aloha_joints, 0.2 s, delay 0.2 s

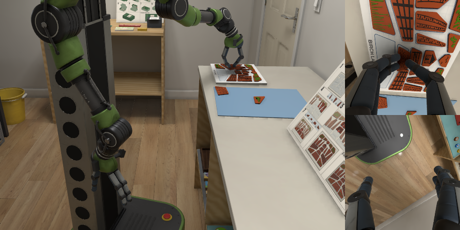R joints 2 -26 58 8 -63 13, 57 -218 651, 12 -9 -99, 94 -32 14, 126, tips 0 -75 146, 12 74 147, -12 74 147. L joints 62 7 76 34 -58 120, 344 608 873, 0 0 -100, 97 25 0, 11, tips 0 14 145, 12 -13 147, -12 -13 147. Torso joints 804. Base. Camera 477 -991 1347, -24 87 -43, 96 27 1
[1.084, 0.122, 1.321, 0.594, -1.019, 2.097, 0.08, 0.000, 0.014, 0.145, 0.012, -0.013, 0.147, -0.012, -0.013, 0.147, 0.029, -0.454, 1.006, 0.137, -1.103, 0.221, 1.00, 0.000, -0.075, 0.146, 0.012, 0.074, 0.147, -0.012, 0.074, 0.147, 0.804, 0.000, 0.000, 0.000]

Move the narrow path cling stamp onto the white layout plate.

[1.083, 0.120, 1.304, 0.603, -0.993, 2.091, 0.00, 0.000, 0.005, 0.142, 0.012, -0.005, 0.144, -0.012, -0.005, 0.144, 0.028, -0.454, 1.006, 0.137, -1.103, 0.222, 1.00, 0.000, -0.075, 0.146, 0.012, 0.074, 0.147, -0.012, 0.074, 0.147, 0.804, 0.000, 0.000, 0.000]
